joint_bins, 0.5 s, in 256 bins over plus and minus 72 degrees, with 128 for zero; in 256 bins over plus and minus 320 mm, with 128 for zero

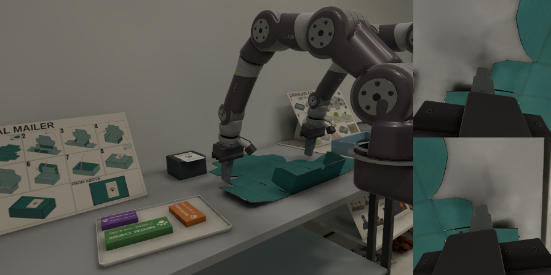R joints 2 41 31 70 2 25 -6, 569 -206 833, 21 1 -98, 3 -100 0, 0. L joints 4 42 24 81 1 21 -2, 550 222 832, 21 1 -98, 5 -100 0, 0. Torso joints 685. Base. Camera -199 715 1153, 85 -49 -20, -51 -86 -7

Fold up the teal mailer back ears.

128 133 129 125 128 125 128 0 128 133 129 125 128 125 128 0 128 128 128 128
